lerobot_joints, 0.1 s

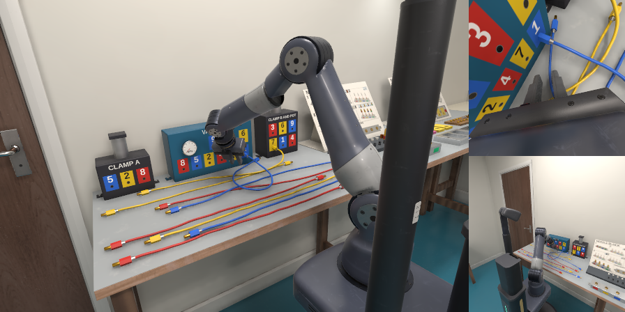R joints -23 34 80 -42 59 91, 590 83 50, 41 -45 -79, -74 -68 0, 22. Torso joints 343. Base. Camera -254 509 398, 85 -42 -33, -47 -88 -7
{"j1.pos": -22.7, "j2.pos": 34.4, "j3.pos": 80.4, "j4.pos": -42.5, "j5.pos": 58.5, "j6.pos": 90.8, "grip.pos": 20, "t1.pos": 342.9, "forward.pos": 0.0, "left.pos": 0.0, "turn_left.pos": 0.0}

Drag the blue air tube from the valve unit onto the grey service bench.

{"j1.pos": -22.2, "j2.pos": 35.1, "j3.pos": 79.8, "j4.pos": -41.3, "j5.pos": 58.8, "j6.pos": 90.7, "grip.pos": 20, "t1.pos": 342.8, "forward.pos": 0.1, "left.pos": 0.1, "turn_left.pos": 0.0}
